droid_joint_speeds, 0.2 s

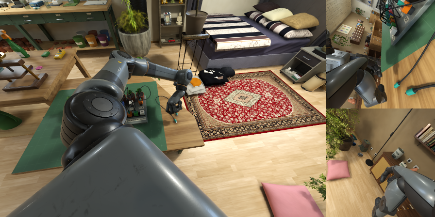R joints 135 94 -131 121 -90 106 -40, 391 -338 297, -1 0 -100, -20 -98 0, 28, tips 17 16 108, 27 77 109, 6 44 75, -13 40 67. L joints 57 63 -83 72 -55 103 -4, 417 238 75, -21 -52 -83, 98 -16 -15, 10, tips 17 -28 107, 26 -65 109, 6 -44 75, -13 -40 67. Torso joints 620. Base. Head 43 54. Camera 103 50 624, 42 40 -81, 68 -73 0

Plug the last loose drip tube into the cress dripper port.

[0.00, 0.00, 0.00, 0.00, 0.00, 0.00, 0.00, 0.71, 0.000, 0.000, 0.000, 0.000, 0.000, 0.000, 0.000, 0.000, 0.000, 0.000, 0.000, 0.000, -0.03, 0.02, 0.01, 0.03, 0.02, -0.04, 0.02, 0.90, 0.000, 0.000, 0.000, 0.000, 0.000, 0.000, 0.000, 0.000, 0.000, 0.000, 0.000, 0.000, 0.000, 0.000, 0.000, 0.00, 0.00, 0.00]
